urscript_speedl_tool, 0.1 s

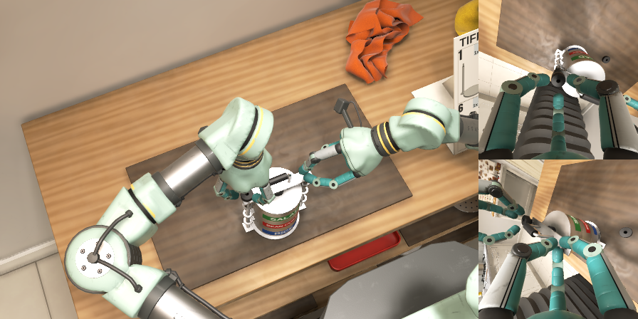R 110 1007 456, -81 58 -11, 57 82 8, 4, tips 0 -10 147, 10 5 148, -9 4 147. L -11 979 406, 0 100 0, 17 0 99, 30, tips 0 23 147, 20 -11 147, -20 -11 146. Base. Camera 1205, -2 90 43, 100 3 0

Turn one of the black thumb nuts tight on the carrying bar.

speedl(in_tool([0.000, 0.000, 0.000, 0.00, 0.00, 0.00]), a=5) # right
rq_move(251) # right
set_thumb([0.000, 0.000, 0.000]) # right
set_index([-0.013, 0.008, 0.000]) # right
set_middle([0.000, 0.000, 0.000]) # right
speedl(in_tool([0.000, -0.005, 0.007, 0.00, 0.00, 0.00]), a=5) # left
rq_move(215) # left
set_thumb([0.000, -0.025, 0.000]) # left
set_index([-0.025, 0.014, 0.000]) # left
set_middle([0.028, 0.011, 0.001]) # left
set_base([0.000, 0.000, 0.00])
